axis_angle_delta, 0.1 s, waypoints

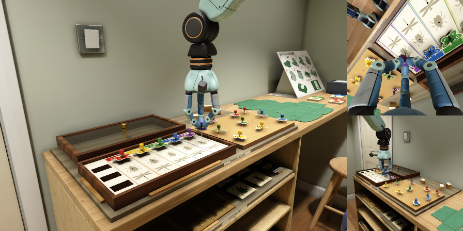R 405 87 92, 0 -1 -100, 97 26 0, 5, tips 0 -11 145, 10 5 146, -8 4 146. Base. Camera -35 561 291, 74 -62 -27, -65 -76 -3

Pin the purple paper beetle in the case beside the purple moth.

position: 0.0 0.1 -0.5; rotation: 0.34 0.11 -0.93 0.8; gripper: 0.0; thumb: 0.0 1.4 -0.8; index: -1.8 -1.1 -1.2; middle: 1.7 -0.9 -1.1
base: 0.0 0.0 0.0
